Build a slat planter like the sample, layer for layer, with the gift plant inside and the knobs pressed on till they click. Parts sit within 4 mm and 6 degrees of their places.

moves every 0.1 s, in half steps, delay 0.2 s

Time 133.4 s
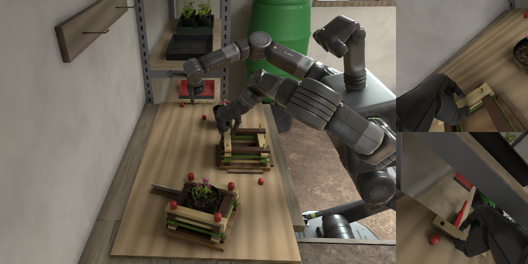C532 R493668587500600500506500600008t515530624i515562626m507544567r490540559l479540553e566604586 L525649485500600499600500495008t515469624i516437626m506455563r490458556l478458550e565581407

Lt500501500i500499500
R502484493m500501498r500501499 L501498497t500502500i500498500
R502456489 Lt500502500i500498500
R506426481500498500500 L501496497t500507500i500493500m500502503r500500503l500501503
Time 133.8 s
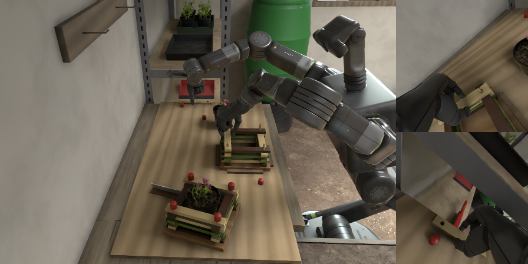C532 R493668587500600500506500600008t515530624i515562626m507545564r490541557l478541551e566604586 L525649485500600499600500495011t515471624i515435626m506455563r490458556l478458550e565581408

R513408470500494500500i503482493r499502499 L503494497i500494499m500501503r500501504
R523414452500484500500 L499480498m500502508r500502507l501502506
R537436430500472500500 L492458496500502500500m500501507r500500504l501501503e512488498
R549452417500466500500e530460506 L474440492500504500500m500500506r500500504l501502503
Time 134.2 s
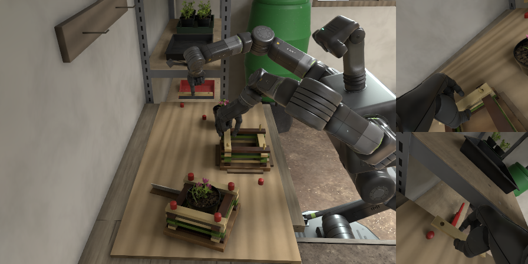C532 R494655583500600500503500600009t515529624i515560626m507545563r490542556l478541551e568598585 L525648485500600499600500495019t515476624i515429626m506456565r490458558l478459553e566581407

R552458414500464500500e529462505 L449434488500508500500m500499504l501501503
R549458411500464500500e523466498 L431434486502512499500m500500502r500500502
R549462411499464498500e516470492 L424436482502514499500r500500502
R549462411499464498500 L424438482501512502500m500500501l500500501
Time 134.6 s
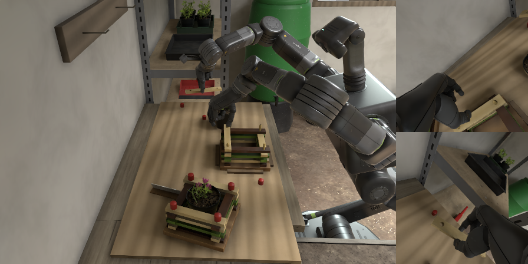C532 R505642565500600500477500597009t515529624i516560626m507546563r490543556l478542551e574589586 L517636483500600499600500490021t515478624i515428625m506457573r490459564l479461558e568579406

R553462409499462498500 L424438484501512502500r500501501
R553468411500462500500 L426440484501512502500
R553472411498462501500 L426438484501512502500
R553476409497462499500 L431444486501512502500
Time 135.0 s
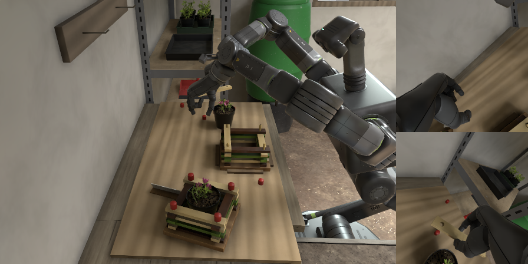C532 R514635548500600501454500589009t515529624i516560626m507546563r490543556l478542551e578582584 L502624480501600499598499482021t515478624i515428625m506457574r490459566l479461559e566582406

R554482407499462498500e503476471 L443452488501510502500
R554488407500462500500 L462468490500506500500
R554490407500462500500 L485484495
R556496406499460498500
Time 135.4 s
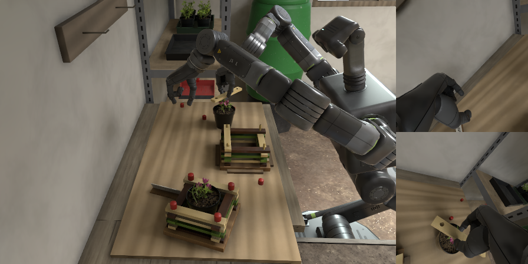C532 R527631526500600500428500570009t515529624i516560626m507546563r490543556l478542551e580577580 L486612477501600500596499473021t515478624i515428625m506457574r490460566l479461559e562584413

R554502407499460498500 L504498499501500502500
R552506407498462501500e491486457
R552508407498462501500
R555508409500460500500
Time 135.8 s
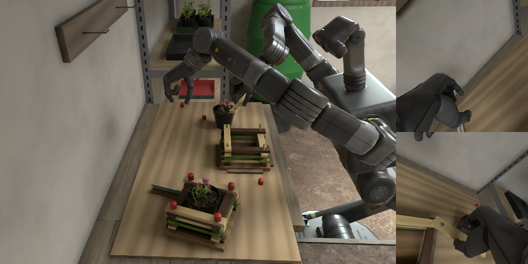C532 R538631505500600501411500546009t515529624i516560626m507546563r490543556l478542551e578574572 L485611476501600500596499472021t515478624i515428625m506457574r490460566l479461559e561585414

R555508409499460498500
R548508415499464498500
R542506428498470501500
R530504453498480501500e498496469
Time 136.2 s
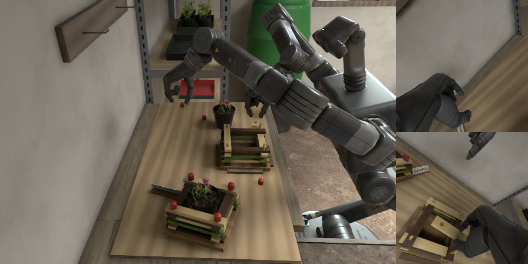C532 R549632488500600501402500521009t515529624i516560626m507546563r490543556l478542551e576571561 L485611476500600500596500472021t515478624i515428625m506457574r490460566l479461559e561585414

R514500480
hold
hold
hold
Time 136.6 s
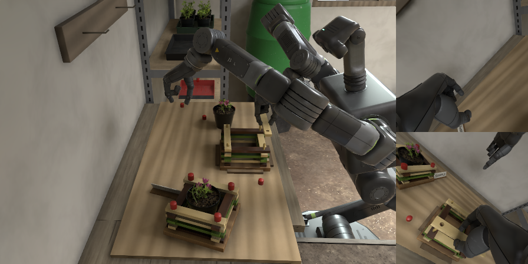C532 R555634477500600501400500506009t515529624i516560626m507546563r490543556l478542551e575570553 L485611476500600500596500472021t515478624i515428625m506457574r490460566l479461559e561585414

hold
L503496501
R501498504 L503496503
R502498506
hold
R503498501
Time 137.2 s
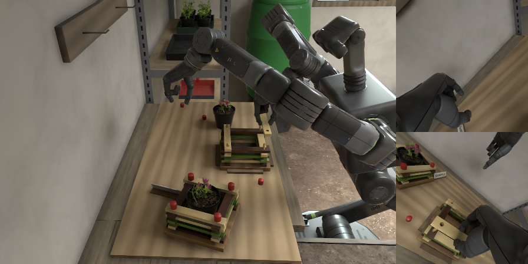C532 R555634477500600500400500506009t515529624i516560626m507546563r490543556l478542551e575571554 L485611476500600500596500472021t515478624i515428625m506457574r490460566l479461559e561585414

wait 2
Lt500504501i500495501m500500504r500500501
Rt501517495i503484494 Lt500514502i501484502m499495522r500502512l501501504
Lt500525501i503475501m497472544r499491538l501499526
Lt501528498i505474498m498448543r496455553l497476546
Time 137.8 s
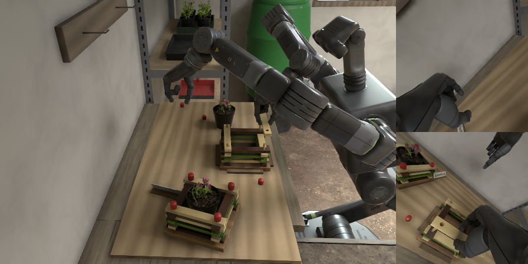C532 R555634478500600500400500506009t515529624i516560626m507546563r490543556l478542551e575571554 L485611476500600500596500472022t515479625i515426625m506457575r490460566l479461559e561585414

Lt501520497m499446525r498438539l492441538
Lm501468505l492439514
Lm500484500r501473500l496464497
Li501499500r500488499l500488495
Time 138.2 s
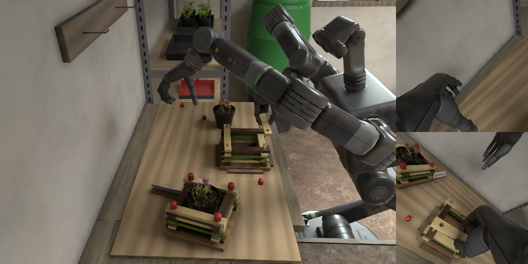C532 R555634478500600500400500506009t515529624i516560626m507546563r490543556l478542551e575571554 L485611476500600500596500472083t515506625i519398626m503419624r488435617l477450600e561585414

Ll501496498
Ll501496498
R500512500500502500500 Ll500498499
R498536501500506500500 Ll500499499
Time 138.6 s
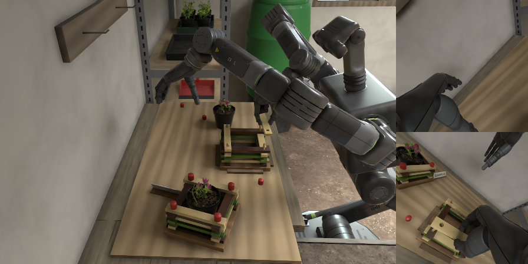C532 R555634478500600500400500506009t515529624i516560626m507546563r490543556l478542551e575571554 L485611476500600500596500472096t516512623i521395625m504394626r487394622l472399604e561585414

R496548501500508500500t502517494
R500538500 Ll500499500
R502526499 Ll500499500
R503518501
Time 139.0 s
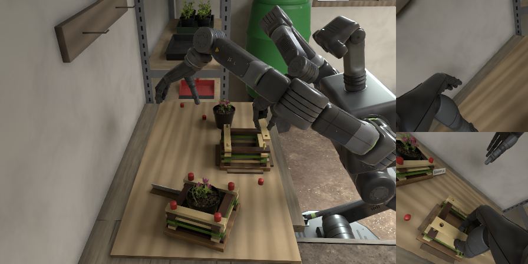C532 R554640478500600500401500510009t515529624i516560626m507546563r490543556l478542551e573572552 L485611476500600500596500472096t516512623i521396625m504394626r487393622l472396602e561585414

R503512501 L503496501
hold
R503500501
hold
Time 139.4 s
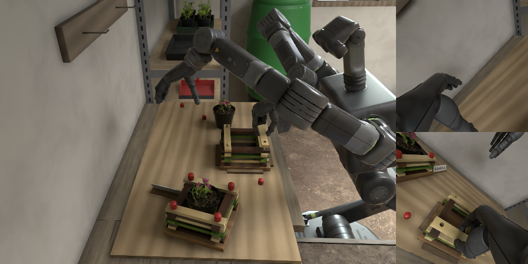C532 R554645478500600500401500510009t515529624i516560626m507546563r490543556l478542551e571574551 L485611476500600500596500472096t516512623i521396625m504394626r487393622l472395602e561585414

Rt503517495
hold
hold
hold
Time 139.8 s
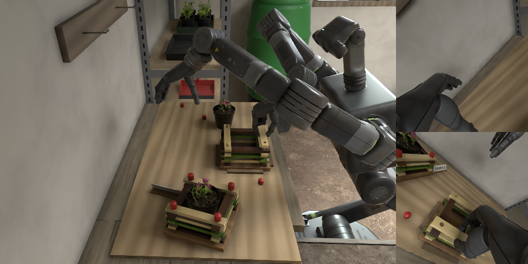C532 R554645478500600500401500510009t515529624i516560626m507546563r490543556l478542551e571574551 L485611476500600500596500472096t516512623i521396625m504394626r487393622l472395602e561585415

hold
R503512501
R503526501
R502522499
hold
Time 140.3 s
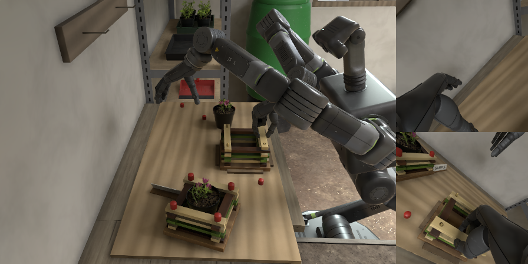C532 R554647478500600500401500510009t515529624i516560626m507546563r490543556l478542551e571574550 L485611476500600500596500472096t516512623i521396625m504394626r487393622l472395602e561585415

hold
hold
hold
hold
hold
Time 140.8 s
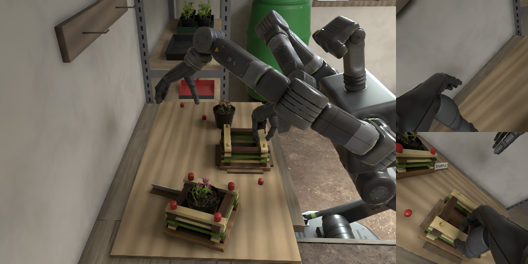C532 R554649478500600500401500510009t515529624i516560626m507546563r490543556l478542551e570575549 L485611476500600500596500472096t516512623i521396625m504394626r487393622l472395602e561585415

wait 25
Rt502510498i501490497
R501496502t500502500i500498500
Rt500499500i500501500
Rt500499500i500501500
Rt500498499i500502499
Rt500498500i500502500
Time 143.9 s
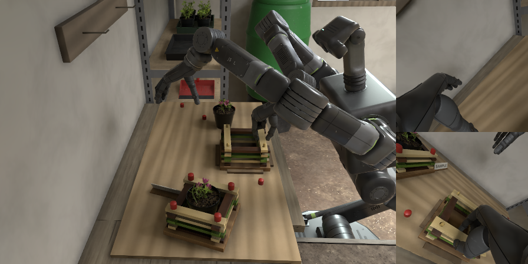C532 R554649478500600500401500510011t515527624i516562626m507546563r490543556l478542551e570575550 L485611476500600500596500472096t516512623i521396625m504394626r487393622l472395602e561585415

R503496501t500493500i500509500m500499503r500498502l500499501
R503492501i499509500m500499504r500499504l500499503
R497470510t500497500m499498507r500498507
R490448520500498500500t500501500m499499507l501499505e518486534
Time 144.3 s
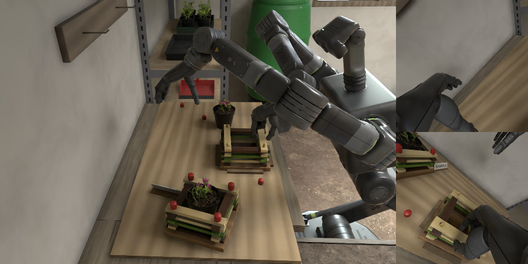C532 R554649478500600500401500510017t515524624i516566626m507545563r490543556l478541551e570575550 L485611476500600500596500472096t516512623i521396625m504394626r487393622l472395602e561585415

R475440543500494500500m500500506r500500504
R463442562500492500500m500500502r500500502l500500503
R455448575500490500500i500499500m500500502r500500502l500500502
R451450579500490500500
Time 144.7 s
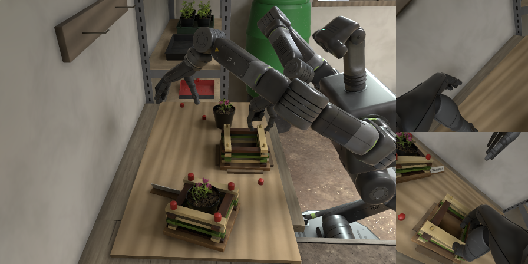C532 R551640482500600500400500509021t515522624i515573626m506543572r490541563l479540557e573573557 L485611476500600500596500472096t516512623i521396625m504394626r487393622l472395602e561584415

R453450576500490500500r500500502
R453448576501490502500r500499501l501500501e526522574
R455450575501490502500e527522565
R455450575500490500500e524524557 L506498504
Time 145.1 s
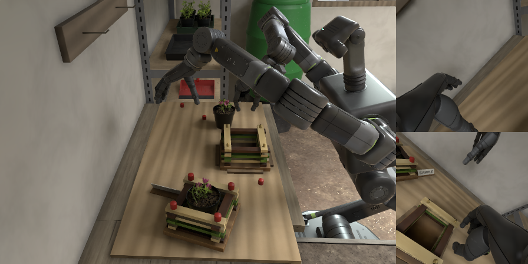C532 R540629498501600500400501501021t515522624i515572626m506543573r490541565l478540558e577578577 L485611476500600500596500472096t516512623i521396625m504394626r487393622l472395602e561585415

R453450576500490500500l500499501e521524548 L519508525e503494508
R451448577501490502500 L536518549e506490511
R453450576501490502500 L552526569e503490520
R453450576500490500500 L560530580500502500500e501490527
